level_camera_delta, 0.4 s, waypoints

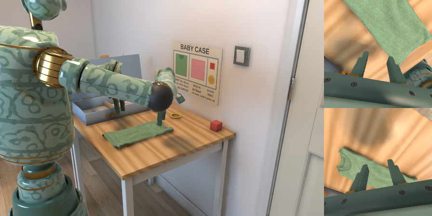R -4 476 1084, -8 99 15, -28 12 -95, 44. L -209 480 1219, 10 99 -12, -33 -8 -94, 43. Base. Camera 592, 0 36 93, 100 0 0

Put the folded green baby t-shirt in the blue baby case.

R489500490498517506500 L503500522498514500502 B500500500
